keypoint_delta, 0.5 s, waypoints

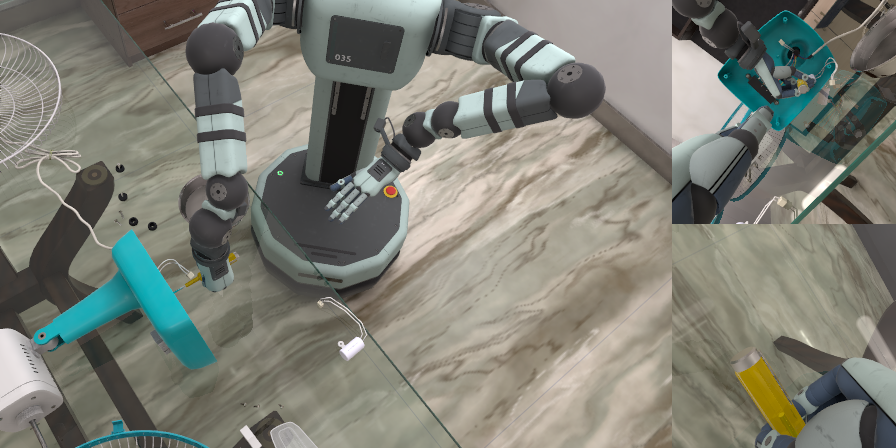R -137 1077 515, -43 80 41, 48 59 -65, 0, tips 14 35 103, 15 42 104, 5 39 52, -9 36 47. L 148 1032 659, -21 96 -20, 69 29 66, 24, tips 47 -87 62, 23 -122 80, 4 -126 90, -15 -121 82. Camera 1133, 9 86 51, 99 -11 0

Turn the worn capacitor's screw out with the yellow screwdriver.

R474481528553547439555533433t502529483i505475484m500499501r500500500 L500500500502501503496499497t500500501i500500500m500497496r500500500
